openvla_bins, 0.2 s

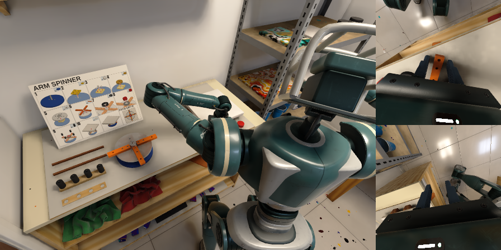R 563 -84 944, -5 71 70, 39 66 -64, 34. L 147 55 1004, -4 71 71, -99 -10 3, 42. Base. Camera 771, 5 -70 -71

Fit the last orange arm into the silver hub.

128 128 128 128 128 128 80 128 130 130 128 128 128 98 128 128 128
